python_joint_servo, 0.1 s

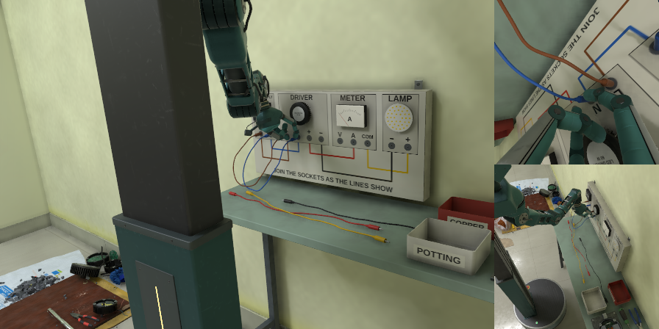R joints -32 41 64 -14 -111 32, 611 211 1040, 66 -23 -72, 75 12 65, 32, tips 0 30 107, 18 11 152, -19 11 152. Torso joints 824. Base. Camera -594 -620 1357, 73 63 -26, 63 -77 -9
arm.servo_j([-0.562, 0.709, 1.111, -0.242, -1.932, 0.550])
arm.gripper.move(0.032)
arm.move_thumb(0.000, 0.030, 0.107)
arm.move_index(0.018, 0.011, 0.152)
arm.move_middle(-0.019, 0.011, 0.152)
torso.move(0.824)
base.move(0.000, 0.000, 0.000)

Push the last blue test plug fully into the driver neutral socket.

arm.servo_j([-0.563, 0.700, 1.108, -0.241, -1.922, 0.555])
arm.move_thumb(0.000, 0.030, 0.106)
arm.move_middle(-0.019, 0.011, 0.153)
